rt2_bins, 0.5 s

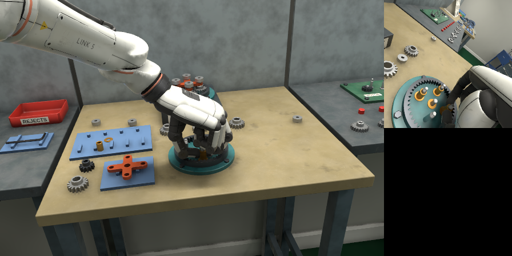R 569 -308 868, -3 -5 -100, 4 -100 5, 1, tips 25 50 154, 26 82 156, 9 64 90, -15 60 80, -31 59 73. Base. Camera -70 -291 1289, 88 1 -47, -2 -100 -6

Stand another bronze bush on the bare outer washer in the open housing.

0 128 128 128 128 128 128 247 127 121 130 127 136 130 128 128 128 128 128 128 128 128 128 128 128 128
